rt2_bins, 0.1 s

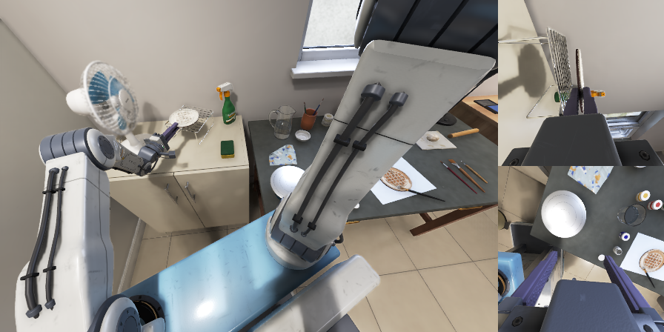R 429 -456 1092, 0 0 -100, 0 -100 0, 80. L 937 -39 931, 69 -73 0, 0 0 100, 7. Camera 227 -36 1428, 55 -30 -78, -48 -88 0

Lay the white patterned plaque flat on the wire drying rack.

0 128 128 128 128 128 128 0 129 128 127 128 128 128 255
